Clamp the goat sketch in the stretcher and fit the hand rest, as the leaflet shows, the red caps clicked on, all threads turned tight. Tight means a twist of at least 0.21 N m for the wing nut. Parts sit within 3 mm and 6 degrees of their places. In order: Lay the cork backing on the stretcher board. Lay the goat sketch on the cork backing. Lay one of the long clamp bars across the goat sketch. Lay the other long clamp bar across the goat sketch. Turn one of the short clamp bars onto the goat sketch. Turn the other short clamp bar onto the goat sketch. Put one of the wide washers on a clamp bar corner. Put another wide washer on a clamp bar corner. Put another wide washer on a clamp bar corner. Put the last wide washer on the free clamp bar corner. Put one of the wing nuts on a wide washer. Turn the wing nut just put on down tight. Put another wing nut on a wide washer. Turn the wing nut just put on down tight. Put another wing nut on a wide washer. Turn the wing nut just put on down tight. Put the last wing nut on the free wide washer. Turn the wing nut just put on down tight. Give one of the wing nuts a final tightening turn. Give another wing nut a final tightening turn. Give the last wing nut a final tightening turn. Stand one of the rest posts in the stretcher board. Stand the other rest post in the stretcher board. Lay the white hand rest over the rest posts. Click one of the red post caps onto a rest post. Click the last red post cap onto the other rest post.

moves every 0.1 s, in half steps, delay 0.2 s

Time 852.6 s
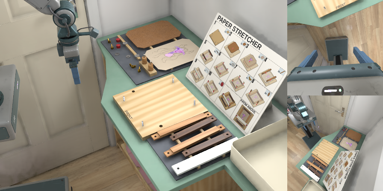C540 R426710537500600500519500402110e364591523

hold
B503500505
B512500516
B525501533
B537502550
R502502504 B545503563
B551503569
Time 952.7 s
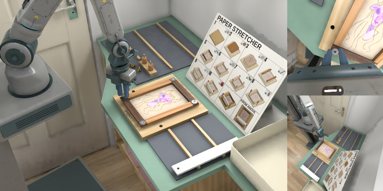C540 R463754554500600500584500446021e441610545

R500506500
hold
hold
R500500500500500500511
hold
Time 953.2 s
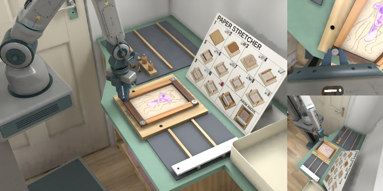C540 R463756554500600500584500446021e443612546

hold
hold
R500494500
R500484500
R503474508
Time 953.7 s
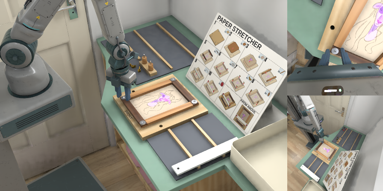C540 R463756554500600500584500446032e443612546

R508468526
R516472555500498500500
R524484589
R531494610500498500488
R534498618500498500500
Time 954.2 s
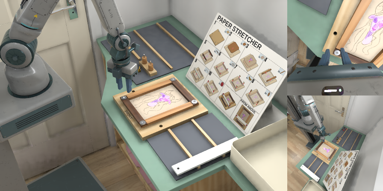C540 R465750559500600500585500447032e438608547

R534500618500496500500
R532500618
R532506616500496500500
R531514612
R526528587
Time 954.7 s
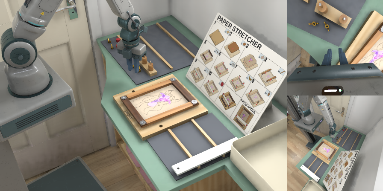C540 R473749589500600500586500449020e440613563

R513540545
R505538512
R500520500
hold
hold
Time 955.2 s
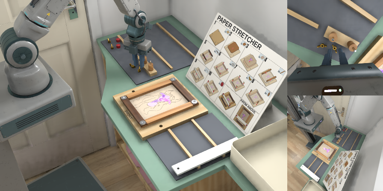C540 R477757607499600499587500450020e445622575

hold
hold
R500512500500500500504
R498526500500502500500
R498532500
R500528500
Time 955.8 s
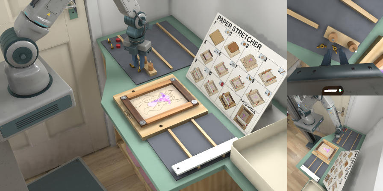C540 R477758607500600500587500450024e446623576

R500516500
hold
hold
R500500500500500500476
hold
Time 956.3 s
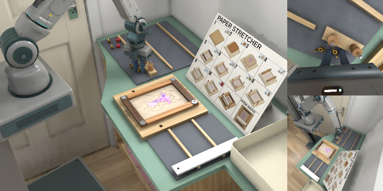C540 R477764607500600500586500449024e448627578

hold
hold
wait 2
R500488500
R500474500
R500454500
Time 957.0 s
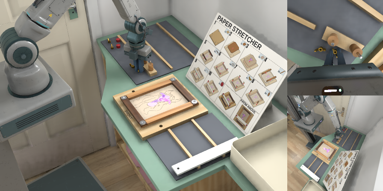C540 R477764607500600500586500449011e448627578

R504438496500502500500
R523428482500514500500
R546430463500528500500
R573450445500542500500
R588476434500550500500
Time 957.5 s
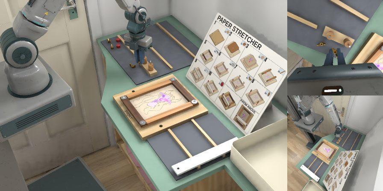C540 R480749605500600500583500444011e443619573

R596494430500554500500
R596502428500554500500
R592508430500554500500
R584516436500548498500
R555530458500532498500
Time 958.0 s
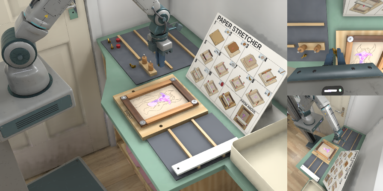C540 R503745587499600500549500413011e448620564

R525538480500516498500
R506528496
hold
R500500500
hold
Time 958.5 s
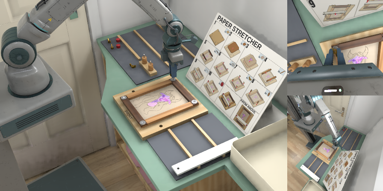C540 R513751580500600500531500405011e455628562

R500502500
R498506498
R498512496500502500500
R498516498
R500516500500504500500
R500510500500522500500
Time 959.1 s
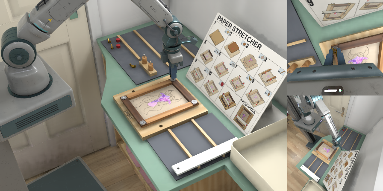C540 R513753580500600500530500405011e456629562

R500504500500546500500
R500502500500576500500
R500502500500600500500
R500502500500610500500
R500502500500612500500e490504535
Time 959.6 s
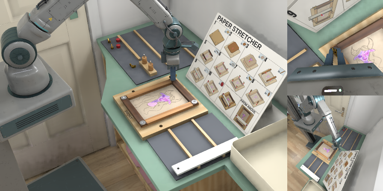C540 R513755580500600500500500400011e456630565

R500502500500614500500
R500502500500614500500
R500502500500614500500
R500502500500612500500
R500502500498600500500
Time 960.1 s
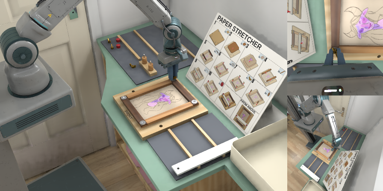C540 R513755580500600500411500455011e453632575

R500502500498582500500
R500502500500548500500
R500502500500518500500
hold
hold
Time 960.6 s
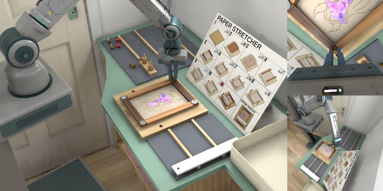C540 R513755580500600500402500520011e451634583

R500502500500500500523
hold
hold
hold
R498494500
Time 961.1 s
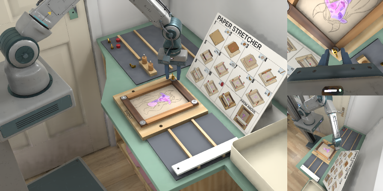C540 R513755580500600500402500522034e451634583

R496484502
R488480493
R476488473
R468498470
R461502485
R463500512
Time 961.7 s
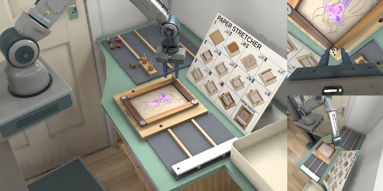C540 R510752578500600500402500521034e449631582

R470500536
R489500551
R514500555
R531500544
R539500521
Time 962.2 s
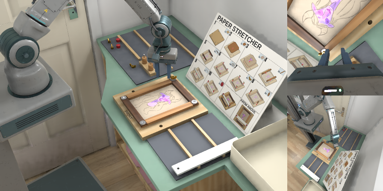C540 R503752581500600500402500522034e445628584

R540500491
R532500466
R515500451
R492500444
R473500454
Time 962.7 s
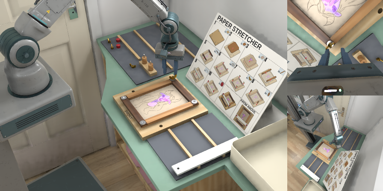C540 R511752584499600500402499521034e448633586

R460500471
R460502503
R468502530
R483502549
R506500556
